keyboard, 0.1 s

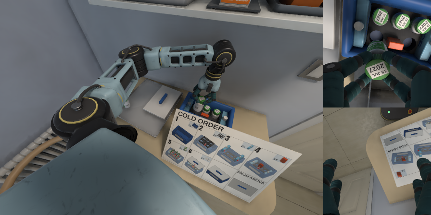R 395 236 -52, 0 100 0, -70 0 72, 112, tips 19 -66 131, 19 66 131, -19 66 131, -19 -66 131. L 196 397 351, -1 100 -1, 95 1 -30, 13, tips 19 15 130, 19 -14 130, -19 -15 130, -19 16 130. Base. Head 46 53. Camera 625, 0 80 60, 100 0 0

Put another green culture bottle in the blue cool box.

L> d21 f1 s10 e4 x13
